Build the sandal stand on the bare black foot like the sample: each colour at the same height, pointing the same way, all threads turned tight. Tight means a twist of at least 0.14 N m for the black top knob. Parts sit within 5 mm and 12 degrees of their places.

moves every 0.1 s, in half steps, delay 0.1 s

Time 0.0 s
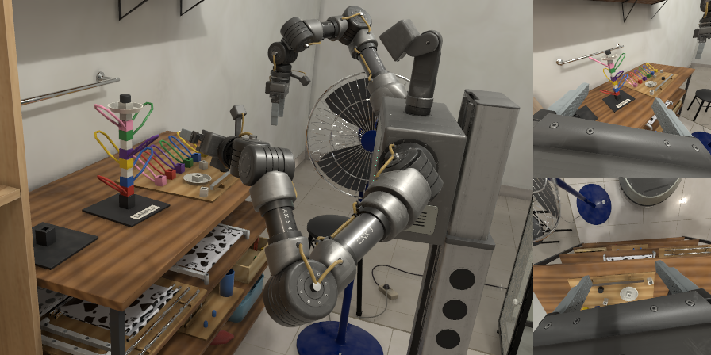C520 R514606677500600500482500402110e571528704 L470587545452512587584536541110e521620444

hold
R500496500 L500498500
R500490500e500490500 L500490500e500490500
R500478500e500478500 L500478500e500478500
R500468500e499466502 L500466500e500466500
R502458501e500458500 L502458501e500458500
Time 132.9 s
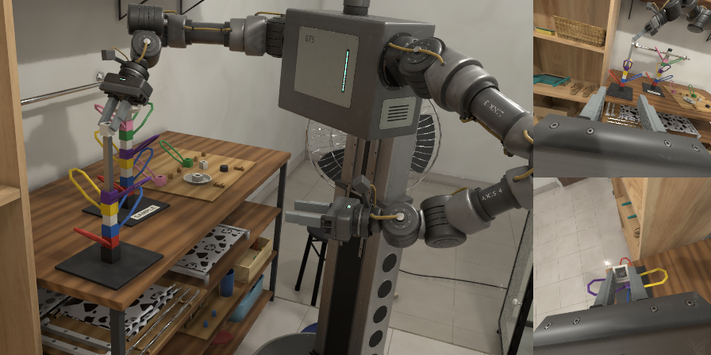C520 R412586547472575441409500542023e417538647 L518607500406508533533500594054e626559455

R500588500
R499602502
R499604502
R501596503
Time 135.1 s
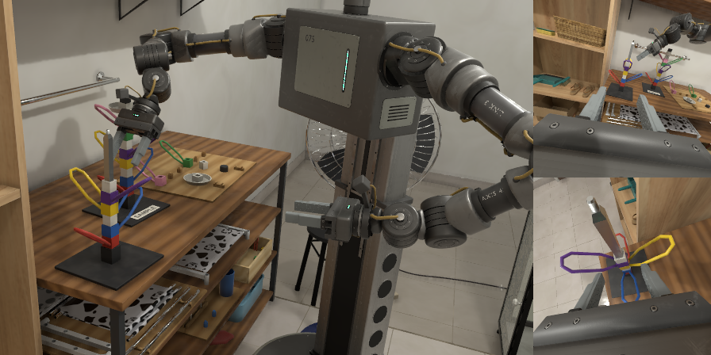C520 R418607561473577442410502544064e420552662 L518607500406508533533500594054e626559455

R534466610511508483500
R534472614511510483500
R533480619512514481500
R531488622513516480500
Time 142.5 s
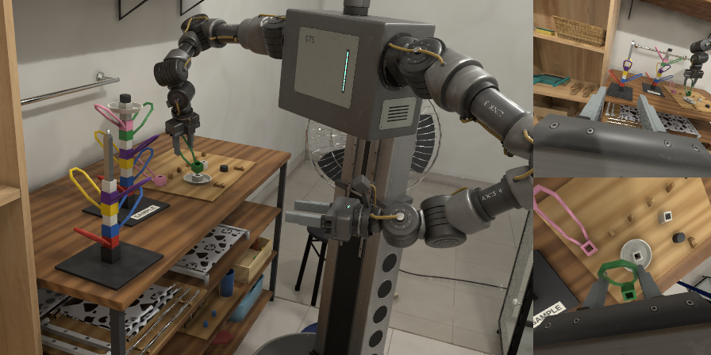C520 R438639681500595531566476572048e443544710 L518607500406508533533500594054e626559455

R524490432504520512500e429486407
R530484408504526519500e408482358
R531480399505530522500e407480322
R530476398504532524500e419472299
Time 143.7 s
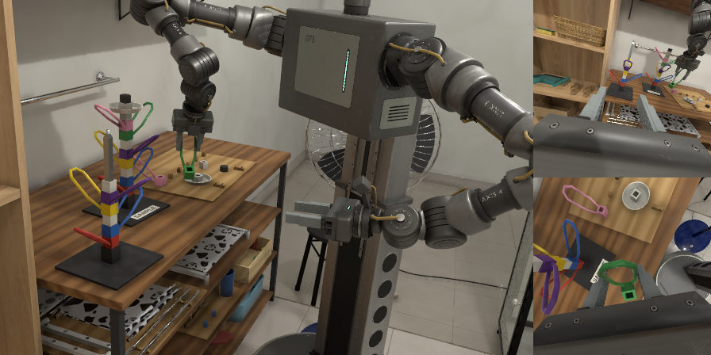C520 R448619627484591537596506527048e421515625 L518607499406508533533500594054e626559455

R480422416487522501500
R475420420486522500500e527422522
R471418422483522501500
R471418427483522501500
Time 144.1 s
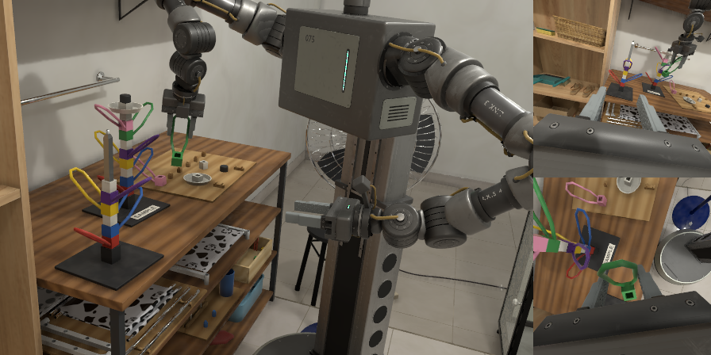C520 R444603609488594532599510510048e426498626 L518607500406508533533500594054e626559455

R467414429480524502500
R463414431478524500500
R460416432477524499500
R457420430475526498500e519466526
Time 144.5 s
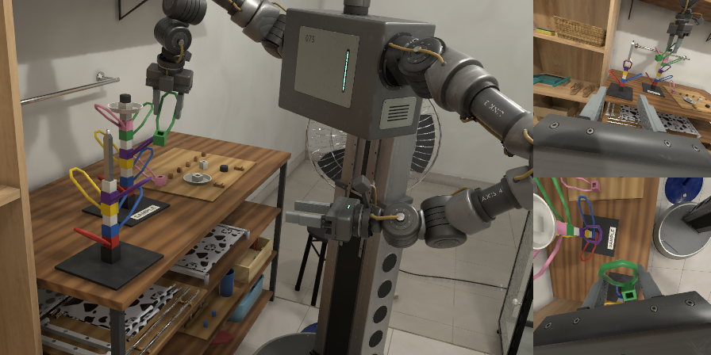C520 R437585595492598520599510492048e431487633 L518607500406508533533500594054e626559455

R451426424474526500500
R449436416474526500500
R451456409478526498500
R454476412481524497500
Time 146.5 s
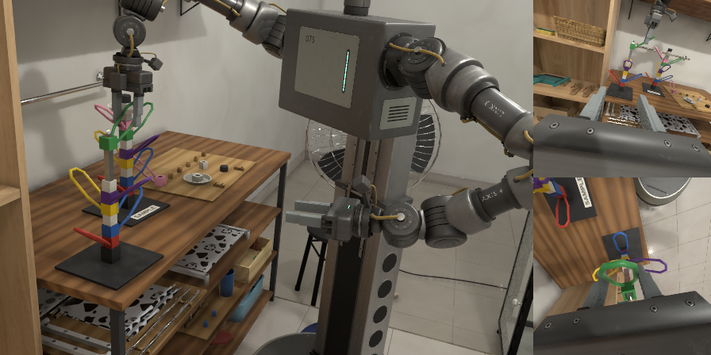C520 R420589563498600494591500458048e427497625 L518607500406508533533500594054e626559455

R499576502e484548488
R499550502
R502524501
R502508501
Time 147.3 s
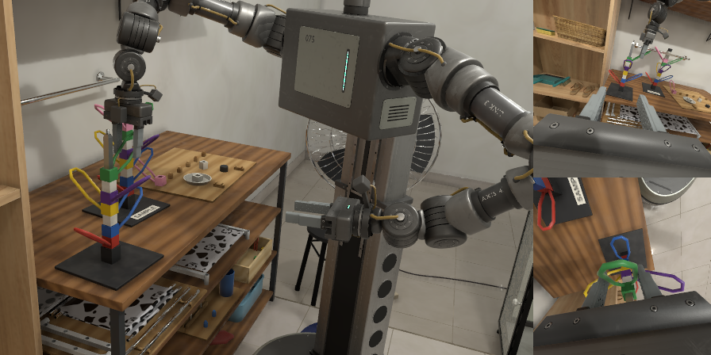C520 R420606563498600494591500458048e424507622 L518607500406508533533500594054e626559455

hold
hold
hold
R500494500
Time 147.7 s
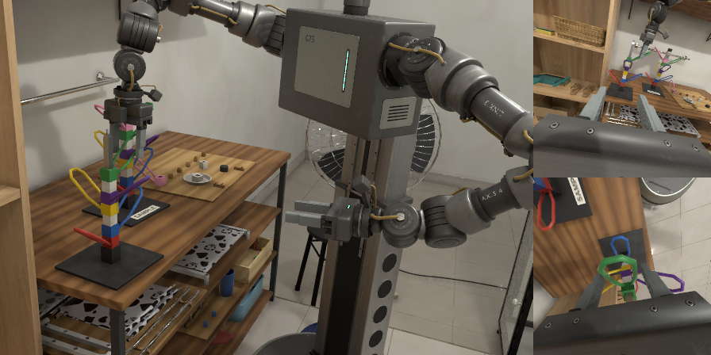C520 R420606563498600494591500458064e424508622 L518607500406508533533500594054e626559455

R501470503502498501500
R504446512502496501500
R521454542511488502500
R536482578519478503500
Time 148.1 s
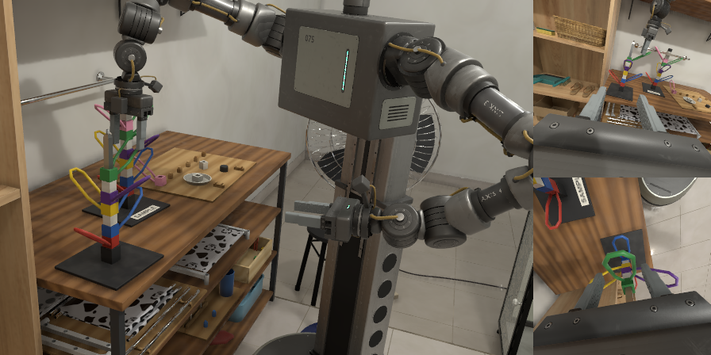C520 R420599565497600495592501460064e425504623 L518607499406508533533500594054e626559455

R546514596524472503500e504482517
R546538598524470503500e501494510
R545554593524468503500
R546564588521468504500
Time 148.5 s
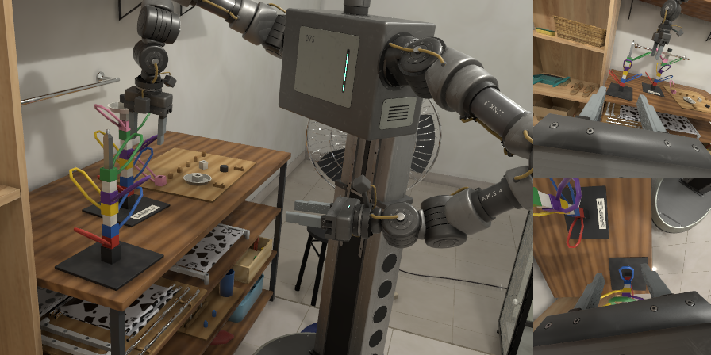C520 R429603583494599510597508479064e426500627 L518607500406508533533500594054e626559455

R547572582519468503500e483552489
R546576577517468504500e479572489
R543582570513468501500
R541586566510468499500
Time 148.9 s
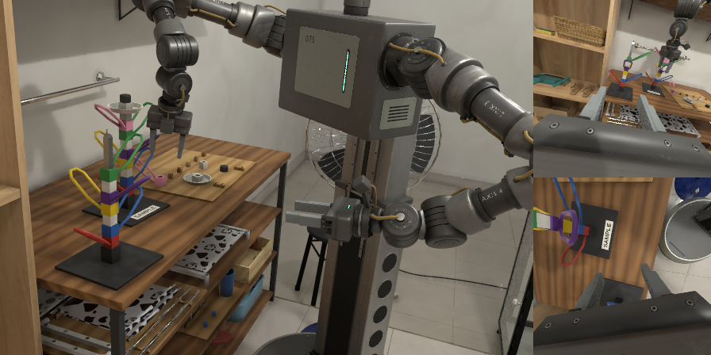C520 R439617600487597521599512503064e423510625 L518607500406508533533500594054e626559455

R537588564508470498500
R533588564507470497500
R526584571505468496500
R515580581503466495500e486594560
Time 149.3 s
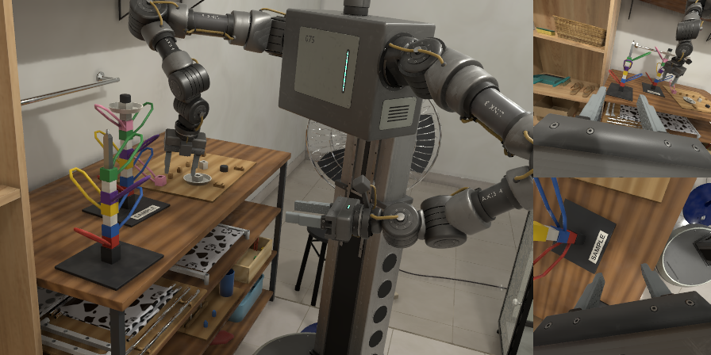C520 R446636613484596523596510526064e420527623 L518607499406508533533500594054e626559455

R501566591500466496500e489584600
R491556599499468497500e491572637
R483542605498468499500e508554659
R475534605499466502500e521540682
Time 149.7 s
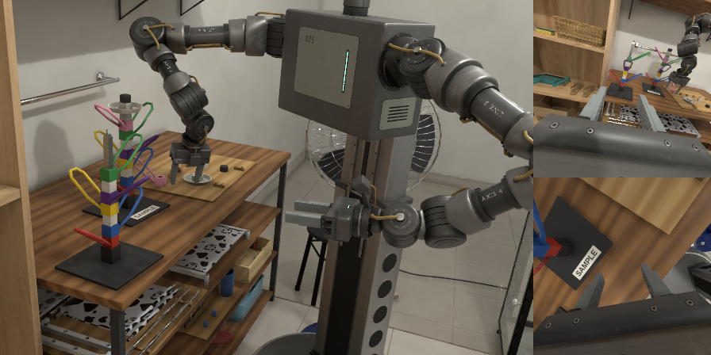C520 R446649632482596520588507548064e417544641 L518607500406508533533500594054e626559455

R471526605501464506500e545540697
R468522603503462507500e571532702
R469520594505462510500e577516677
R467516581507462514482
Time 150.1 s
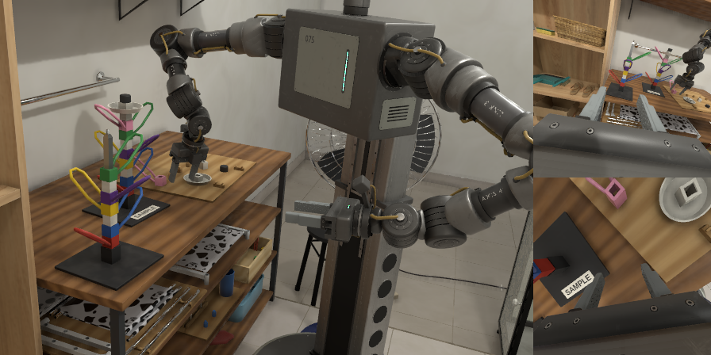C520 R440654653474595515573509568064e426552680 L518607500406508533533500594054e626559455

R470514566509462515500
R471512557511464516500
R472508551513466518500
R473506547514468519500
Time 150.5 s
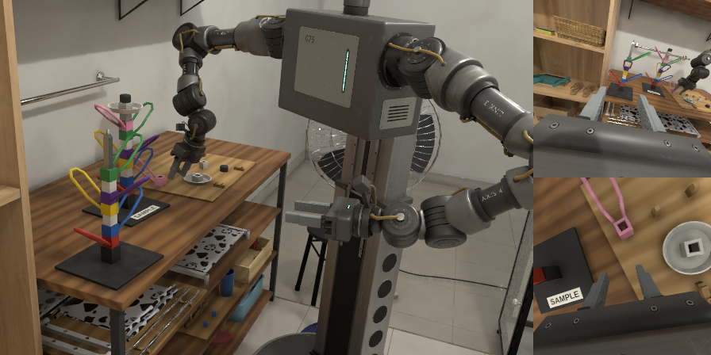C520 R434657667460591514552510585046e439551703 L518607500406508533533500594054e626559455

R471502541519470519500
R470498536519474519500
R474496526516480515500
R480494520513486513500e512514508
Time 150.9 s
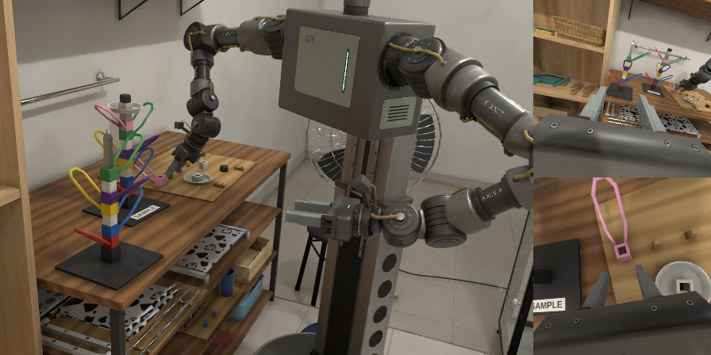C520 R428657676447583517534503594046e447550712 L518607500406508533533500594054e626559455

R487496509507492507500
hold
hold
R499502497499500502500
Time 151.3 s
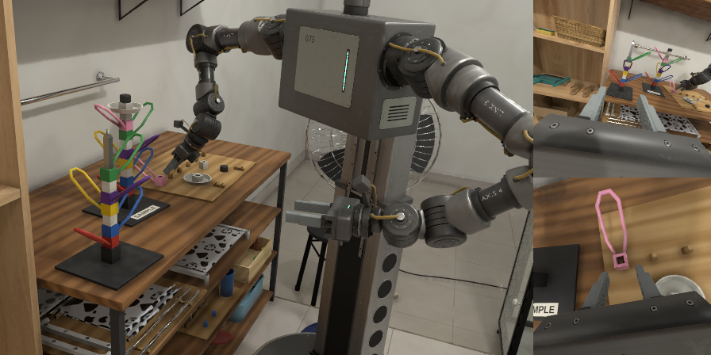C520 R426657679442580519530499595046e449551713 L518607500406508533533500594054e626559455

hold
hold
hold
R487514501
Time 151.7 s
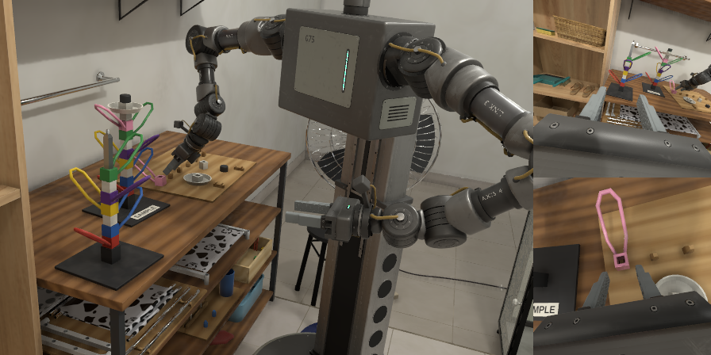C520 R426657678442579518530500595046e448552713 L518607500406508533533500594054e626559455

R475528505501502498500
R469538508
R469538508
R476532508498500499500
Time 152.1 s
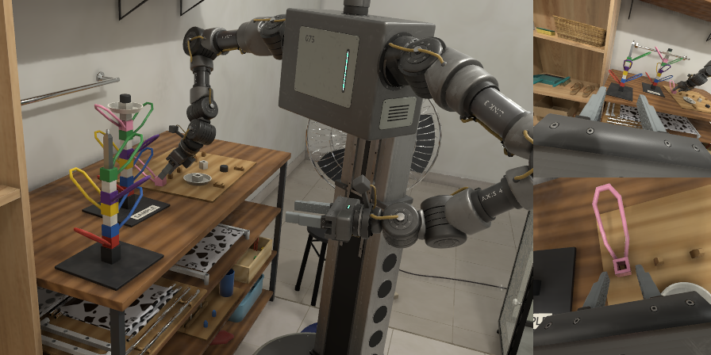C520 R421663679443580519531499595046e447553711 L518607500406508533533500594054e626559455

R484522506
R493510503
hold
hold
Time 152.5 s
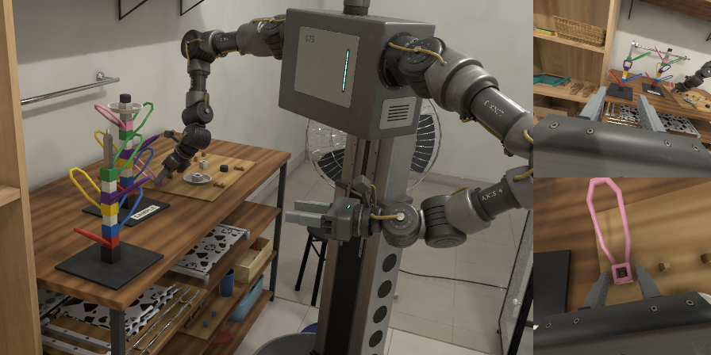C520 R418667680443580519531500595046e445556709 L518607500406508533533500594054e626559455

R500500500500500500460
R500500500500500500460
R500500500500500500460
R500500500500500500465
hold
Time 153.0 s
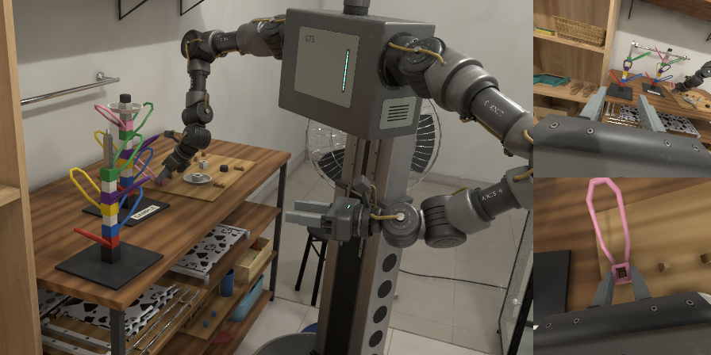C520 R418667680443580519531500595028e445556709 L518607500406508533533500594054e626559455

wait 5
R500470500
R501438498500498500500
R508412495500490500500
R518406490501480503500
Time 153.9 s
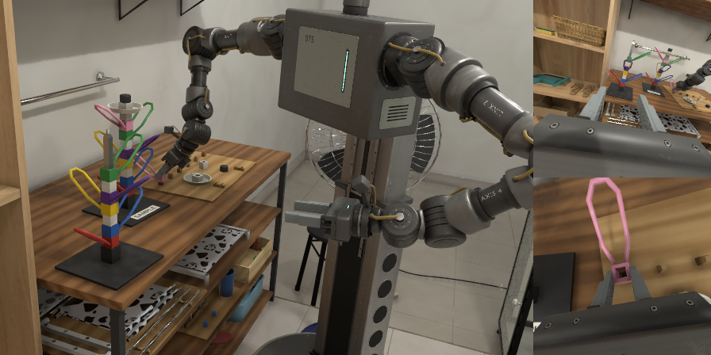C520 R418661680443580518530500595028e447551712 L518607500406508533533500594054e626559455

R527418484500470504500
R532438480498464506500
R533458478497462508500
R534466477497460508500
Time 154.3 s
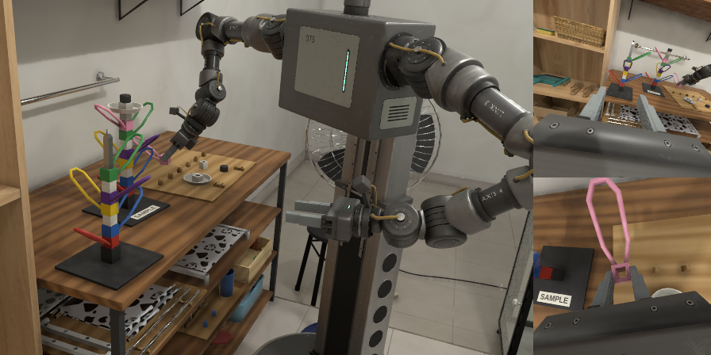C520 R423645677439579507512500599028e456541721 L518607500406507533533500594054e626559455

R535472475499460509500
R537474472498460511500
R537476469497460512500
R537478464495460511500
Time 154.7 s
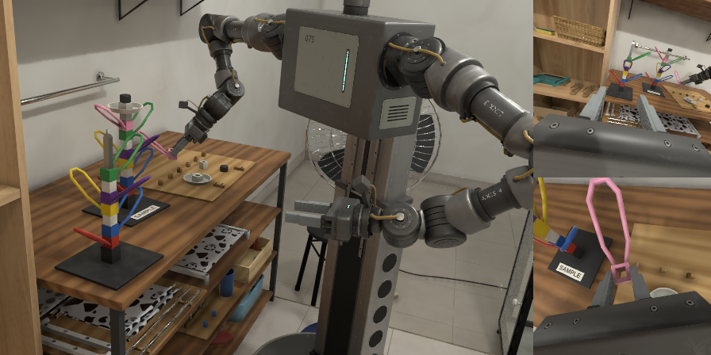C520 R431638672435575489485502599028e458541722 L518607500406508533533500594054e626559455

R539480461495462511500
R539480458495462511500
R539478454494462513500
R538478451491464513500
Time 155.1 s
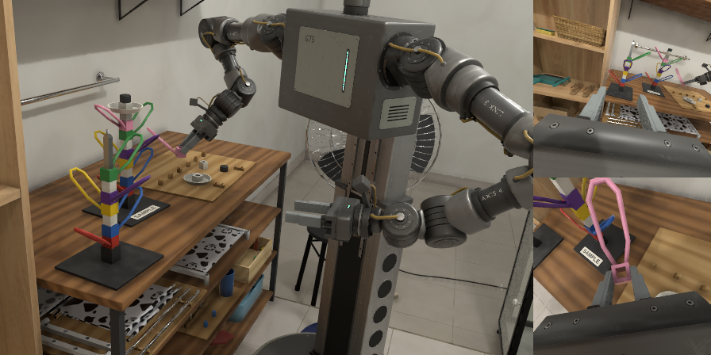C520 R438634664435570469458502591028e458543722 L518607500406508533533500594054e626559455

R537476445490464512500
R533474441490464512500
R530472434491462511500
R526468429489462510500
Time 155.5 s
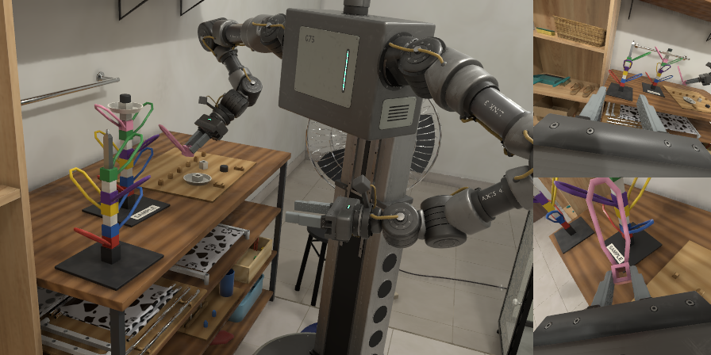C520 R446629653440561449436502577028e457545721 L518607500406508533533500594054e626559455

R516464423490460508500
R508460417492460505500
R496454410494462501500e507452507 Le498500499
R484448407498464499500
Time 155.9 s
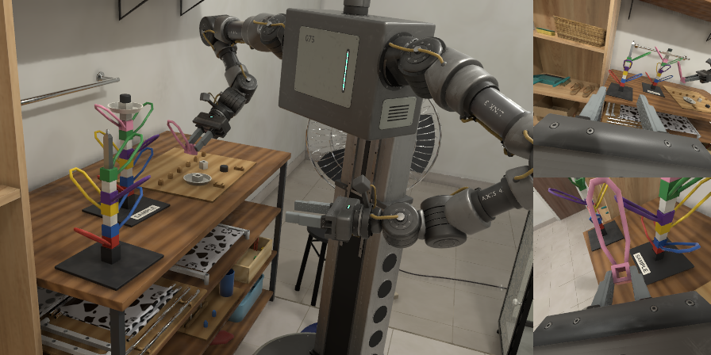C520 R449622638453554430418502557028e459541723 L518607500406508533533500594054e626559455

R473444405502466497500
R466442412504472498500e502482504
R471456441506482499500e506502506
R478470464e508512505 Le500500500
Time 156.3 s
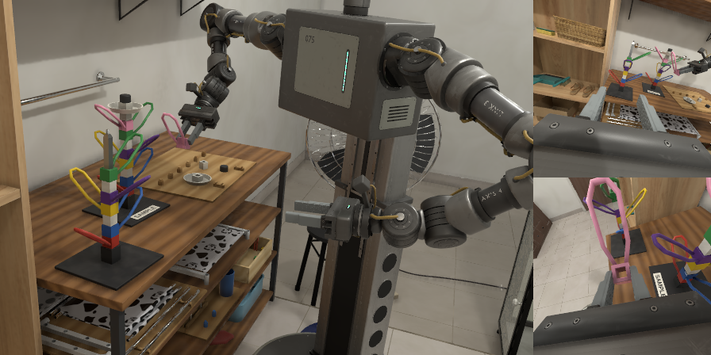C520 R445611619472555421407503536028e459535723 L518607500406508533533500594054e626559455

R485480479503496499500e502512501
R487482480501496498500e494508494
R488484478501496498500
R487484475503496499500
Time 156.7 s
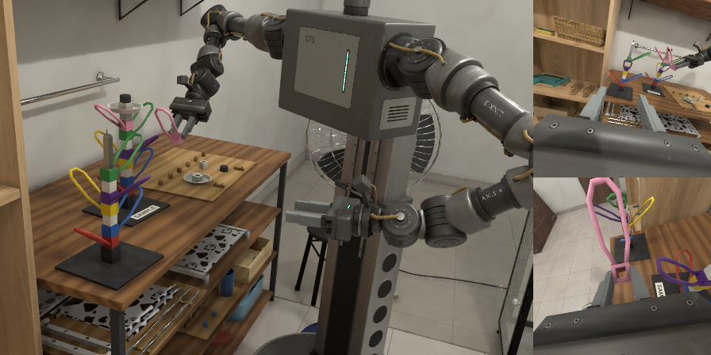C520 R442606613476556421405503531028e459537723 L518607500406508533533500594054e626559455

R489482476
R485472467503496499500
R477458450504496498500
R468446435506496499500
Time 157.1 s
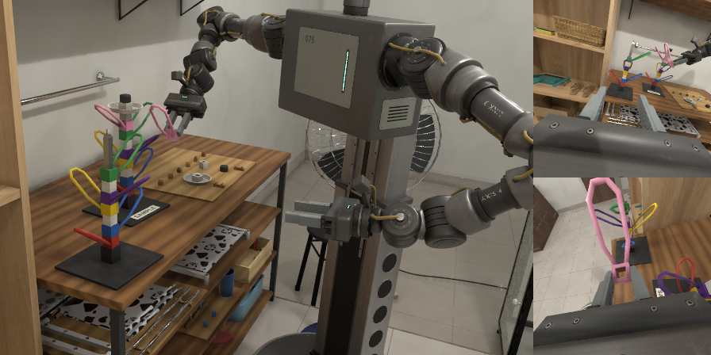C520 R439602607478558421404503529028e456538721 L518607500406508533533500594054e626559455

R461440423506498499500e430518434
R458436417507500500500e418518420
R459436415507502500500e415512403 Le502500501
R459436415507504500500e417496388
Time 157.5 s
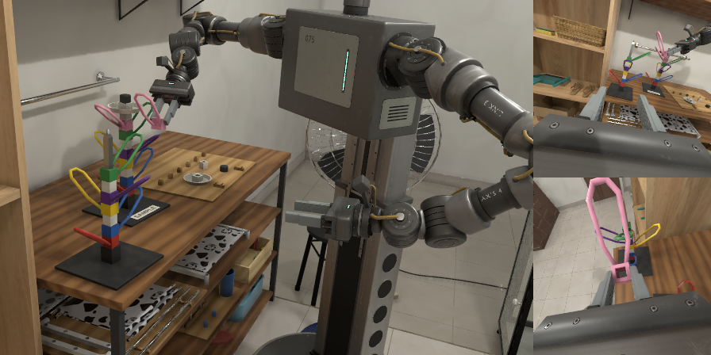C520 R432590592480561423404503527028e442541708 L518607500406508533533500594054e626559455

R458442409509506501500e419482375
R459446405510508499500
R458458402513510499500
R459468400513512499500
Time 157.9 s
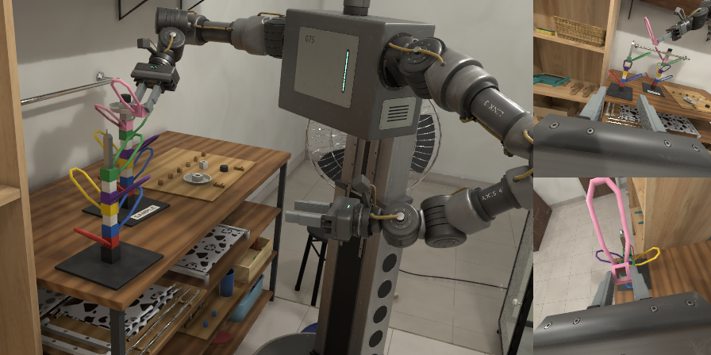C520 R424578574478565428405502530028e426538684 L518607500406508533533500594054e626559455

R461480401514512497500e465454361
R465490406514512497500e477458372
R472498425511510498500e488470395
R482504446508508498500
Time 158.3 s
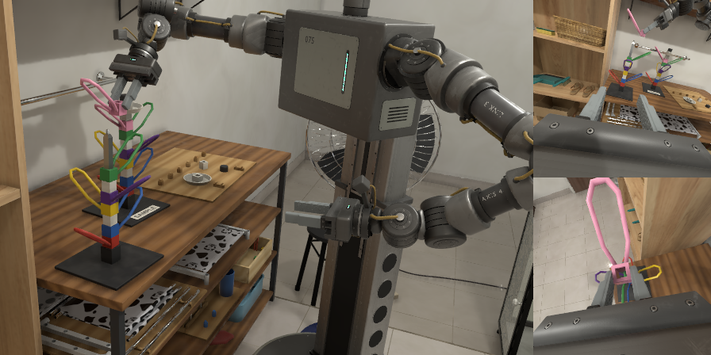C520 R416574554474573436408501538028e418530656 L518607500406508533533500594054e626559455

R490508475
hold
R499500502500500500500
hold
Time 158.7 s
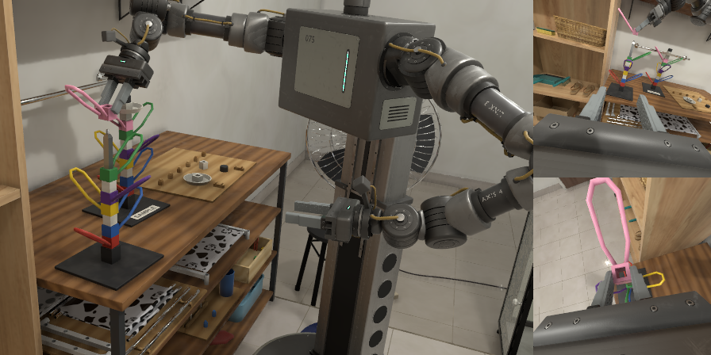C520 R413574546473575440409500541028e417528646 L518607499406508533533500594054e626559455

hold
R499510502
R496524502
R495534504
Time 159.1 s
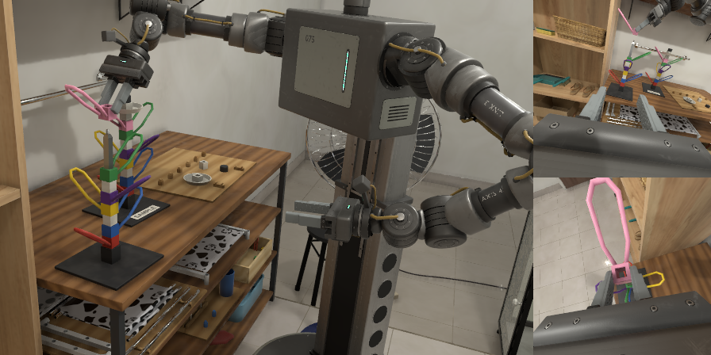C520 R413575547473576440409500541028e417528646 L518607499406508533533500594054e626559455

R498536503
R499536502
R500536500
R500544500
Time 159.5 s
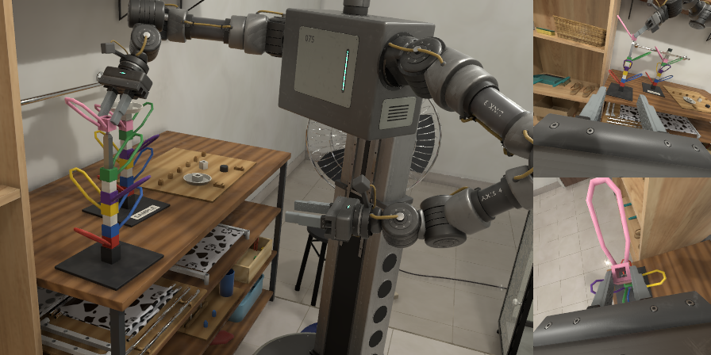C520 R412582547473576440409500541028e417533647 L518607500406508533533500594054e626559455

R502558501
R501570503
R499576502
R499570502
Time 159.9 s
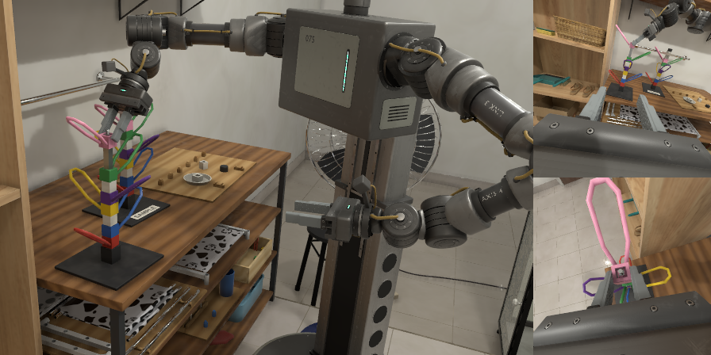C520 R413593547473576440409500541028e417541648 L518607500406508533533500594054e626559455

R500552500
R500528500
R502512501
hold
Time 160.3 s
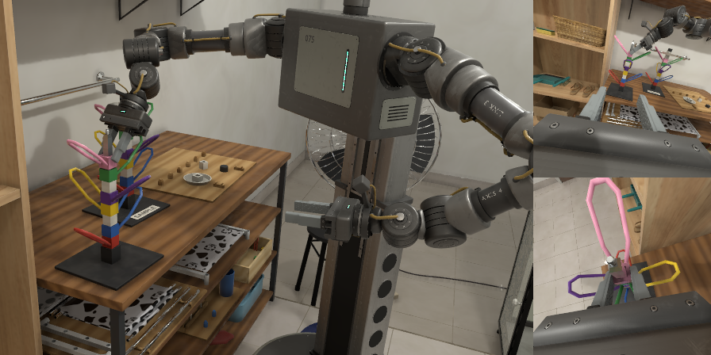C520 R412604547473576440409500541028e418549649 L518607500406508533533500594054e626559455

hold
hold
R500500500500500500518
hold
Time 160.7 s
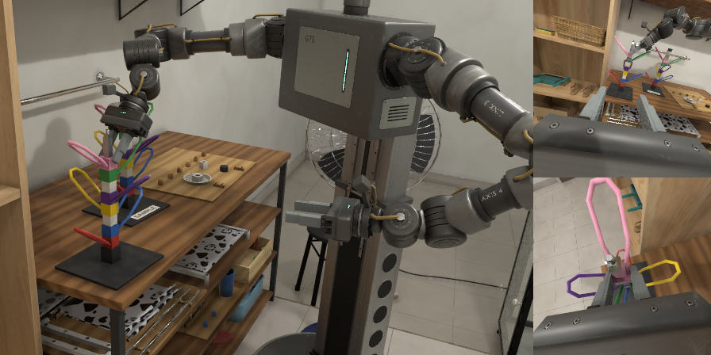C520 R412605547473575440409500541028e418549649 L518607500406508533533500594054e626559455

hold
hold
R502494504
R510474521
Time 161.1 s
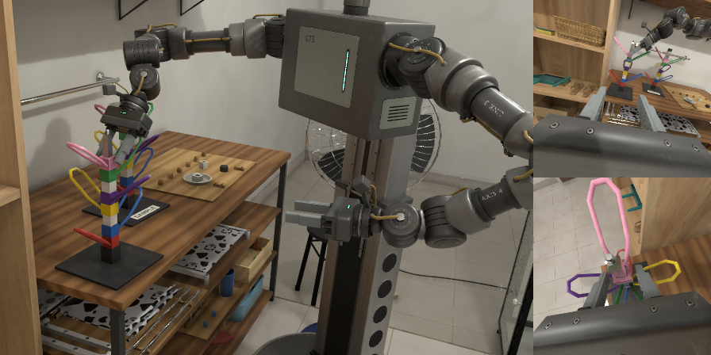C520 R412605547473575440409500541046e418549649 L518607500406508533533500594054e626559455

R519450541498502499500e497460534
R527434565495502497500
R531432581492504495500
R531440596487508491500
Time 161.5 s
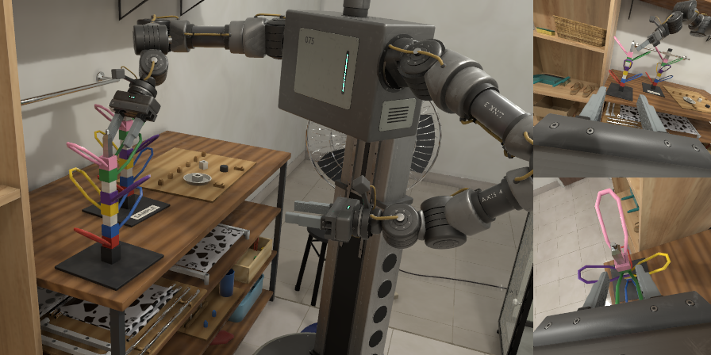C520 R417595557473574439409502542046e418543656 L518607499406507533533500594054e626560455

R532458606481512488500
R529478611474516488500
R526494612469518490500
R523508612469518492500
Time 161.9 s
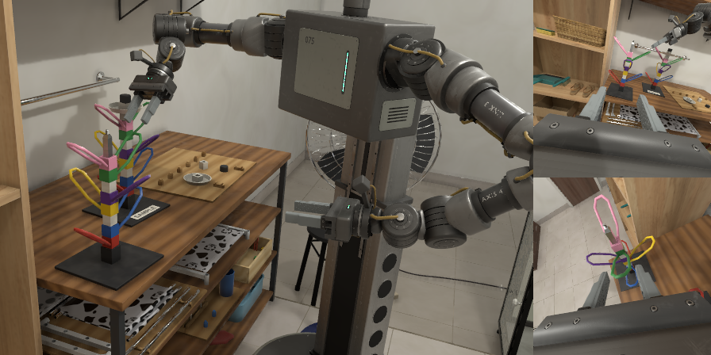C520 R423587578472566431414515550046e425541682 L518607499406508533533500594054e626560455

R521520613470518495500
R516530612472522499500
R509534605477522502500
R501530584486518503500
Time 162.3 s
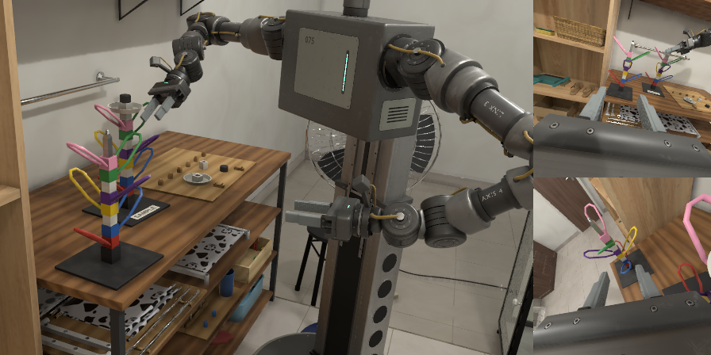C520 R427592601463553424423528557046e447541714 L518607500406508533533500594054e626560455

R498518544493510503500e537488528 Le499500502
R497508512
R497500498
hold
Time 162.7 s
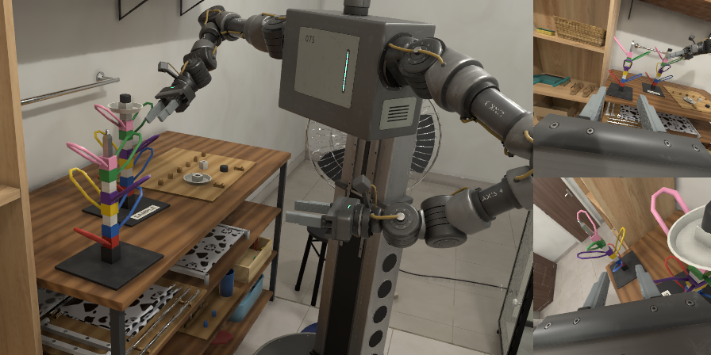C520 R427595609457549424426529560046e457537722 L518607500406508533533500594054e626559455

hold
hold
hold
R500504507500502500500
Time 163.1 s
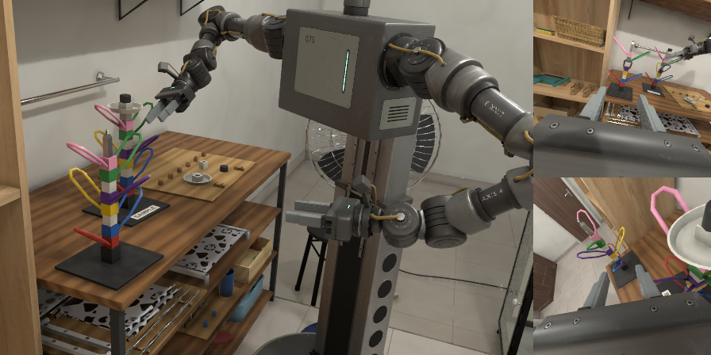C520 R427595609457549424426529560046e457537722 L518607500406508533533500594054e626559455

R500506514499504502500
R500508522499504502500e524508515 Le502500501
R499506523500504504500e532522520 Le502500501
R500506522498504503500e540534523 Le502500501
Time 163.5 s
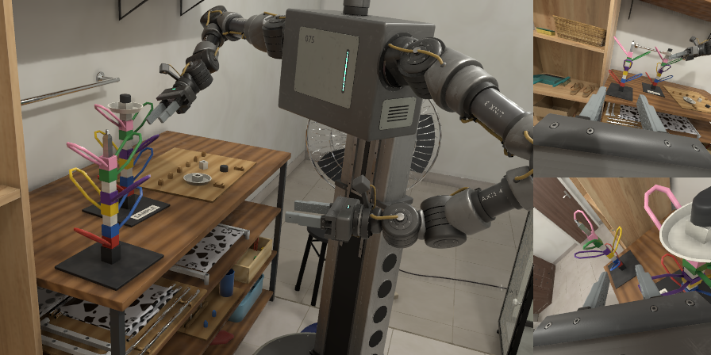C520 R427596612455548425427529562046e459537723 L518607500406508533533500594054e626559455

R502510523498506503500e544540521
R502510520e547542523
R504512524498506503500e553544522
R506518539497510505500
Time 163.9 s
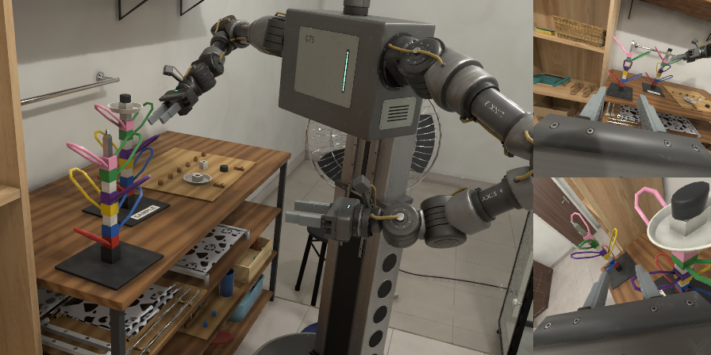C520 R427598616452546426428528564046e468544728 L518607500406508533533500594054e627560455

R511524554497514508500e556506524
R510526563497514508500e517464511
R507530571498516506500e478438498
R504534576500518504500e453444484
